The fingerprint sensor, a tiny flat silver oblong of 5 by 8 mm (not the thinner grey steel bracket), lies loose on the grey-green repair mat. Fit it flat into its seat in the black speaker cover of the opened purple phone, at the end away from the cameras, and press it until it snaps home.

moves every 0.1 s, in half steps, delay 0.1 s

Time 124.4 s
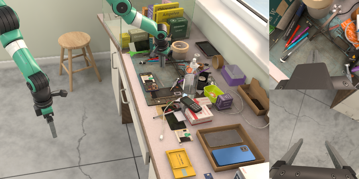C539 R420704437502600500548499412080e392594463 L547704556514597522586500448004e491607537

hold
hold
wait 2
L500500500497498500512
L500498500496494501500
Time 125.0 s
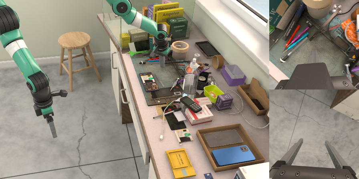C539 R420704437502600500548499412080e392594463 L547704556514597522586500448000e491607537

L502496499493486501500
L500494497490478503500
L502492496485472504500
L499490496484468505500
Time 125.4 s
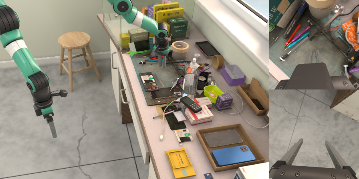C539 R420704437502600500548499412080e392594463 L547703556511598519590498456012e494604539

L499486496482466504500
L499484496484466505500e529466518
L498482494484466505500e542452521
L499478496484466505500e547446524
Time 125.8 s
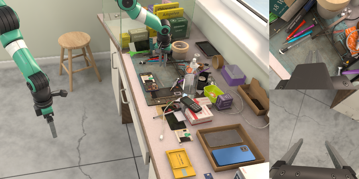C539 R420704437502600500548499412080e392594463 L546701555506599511596497473012e499599541

L498478494484466505500e537452522
L495480494485470507500e528462519
L496484495488476504500e520472515
L498486497492484503500e516480510
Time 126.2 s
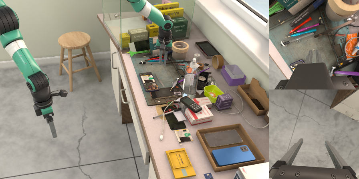C539 R420705437502600500548499412080e392594463 L546698554501600503600499492012e504592544

L499492498496490501500e509488505
Le502496503
hold
hold
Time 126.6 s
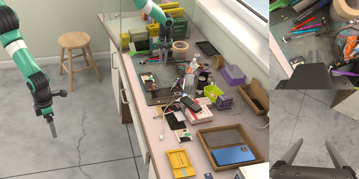C539 R420704437502600500548499412080e391595463 L546697554501600500600499497012e505591545

hold
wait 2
R500504500e505500496 L500504500e500506500
R500518500e505514496 L500518500e500520500
R500536500e500536500 L500536500e497542500
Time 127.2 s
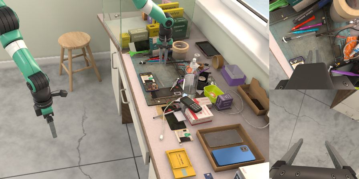C539 R420705437502600500548499412080e392595463 L546698554501600500600499498012e505592545

R500550500e495558507 L500550500e490562497
R500552500e498556501 L500552500e497556500
R502542499e505538496 L500542500e506538501
Re508518494 Le510516503
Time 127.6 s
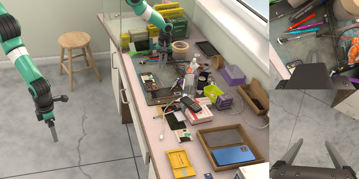C539 R420713437502600500548499412080e391604464 L546706554501600500600499498012e504600545

hold
R500502500
hold
hold
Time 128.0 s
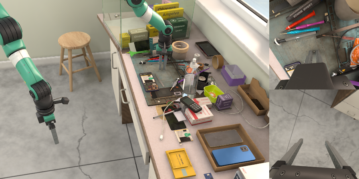C539 R420714437502600500548499412080e392604463 L546707554501600500600499497012e505600545

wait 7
R500502500e503500498 L500502500e497508500
R500506500e503504498 L500506500e497510500
R500508500e502506499 L500508500e497512500
Re502506499 L500506500500500500500e500508500
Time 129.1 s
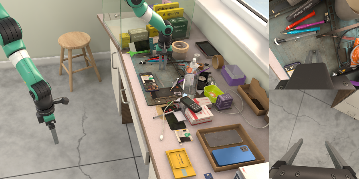C539 R420715437502600500548499412080e392605463 L546707554500600500600500497012e505601545

hold
hold
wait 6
L500502500500500500495
hold
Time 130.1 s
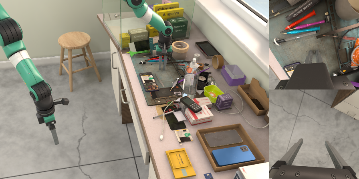C539 R420715437502600500548499412080e392605463 L546707554500600500600500497012e505601545

hold
hold
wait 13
R500496500 L497498500e501494502
R500492500 L497494500e501492502
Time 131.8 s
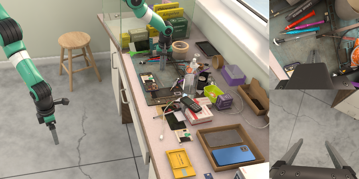C539 R420715437502600500548499412080e392605463 L546707554500600500600500497004e505602545

hold
hold
hold
hold
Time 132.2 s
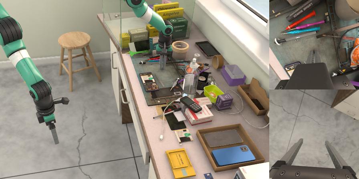C539 R420714437502600500548499412080e392604463 L546707554500600500600500497004e505601545

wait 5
R500498500 L500498500e500496500
R500486500e500484500 L500486500e500484500
R500468500e502464499 L500468500e503464500
R500448500e503450498 L501448502e510440503
R498438501e502442499 L500438500e508432501
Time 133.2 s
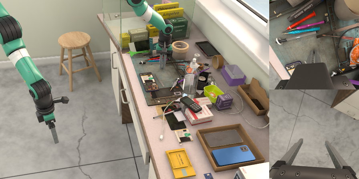C539 R420711437502600500548499412080e392600463 L546704554500600500600500497004e506596545

R498438501e500440500 L500438500e506434501
R498448501e495450504 L499448498500500500497e490456497
R498466501e495466504 L499466498e490476497
R498484501
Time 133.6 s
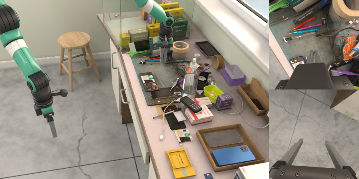C539 R420702437502600500548499412080e392591463 L546694554500600500600500497004e505587545

L498496501500500500509
hold
hold
hold
L500500500500500500490
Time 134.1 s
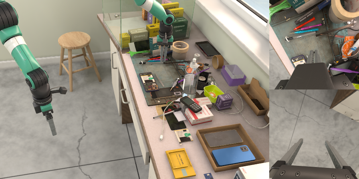C539 R420701437502600500548499412080e392591463 L546693554500600500600500498004e505587545

hold
hold
hold
hold
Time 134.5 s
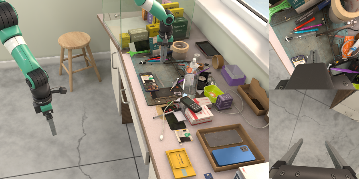C539 R420701437502600500548499412080e392591463 L546693554500600500600500497003e505587545

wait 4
L515498503502512496500
L528494506503524490500
L537492509504532486500
L543492509506536485500
L543490509506536485500
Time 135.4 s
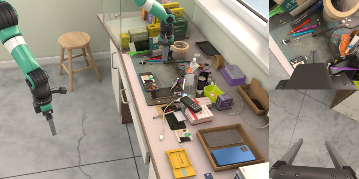C539 R420701437502600500548499412080e392591463 L550692555505600501599495485003e504588545

L540492509506536485500
L528506506508536484500e472534494
L513520507509536485500e458548492
L497532505512538486500e446560489
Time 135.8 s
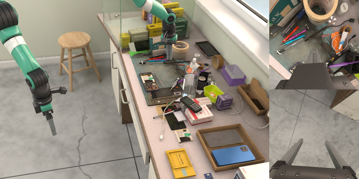C539 R420701437502600500548499412080e392591463 L556691556514599503593488465003e501593544

L491536505512538486500
L487532503513536484500
L484530502513536484500
L480526500514536486500
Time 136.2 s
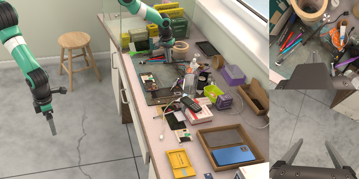C539 R420701437502600500548499412080e392591463 L555697557523597506582484445003e491602543

L478522502514536486500
L476518501516536488500
L473516501516534488500
L473512501519534488500
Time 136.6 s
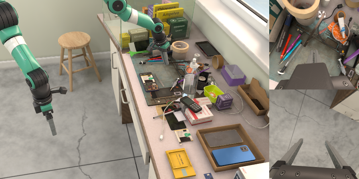C539 R420701437502600500548499412080e392591463 L551701557532594508568483428003e481609541

L472508499519534488500
L470502498519534488500
L468498498519534488500
L465494497521534488500
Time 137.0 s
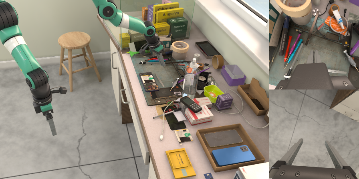C539 R420701437502600500548499412080e392591463 L546702557540591510551487415003e470614538

L463492496521534488500
L461488495523532490500
L463484496523530490500
L473486498517522492500
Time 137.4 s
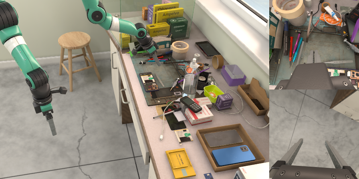C539 R420701437502600500548499412080e392591463 L540700556548587513534496406003e457618535

L486492498
hold
hold
hold
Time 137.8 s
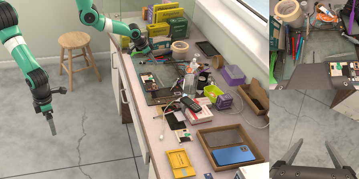C539 R420701437502600500548499412080e392591463 L538699556551585514526500404003e454618535

hold
L492502499501500494500
L480502498503500490500
L462504494505500481500
L448504492507500474500
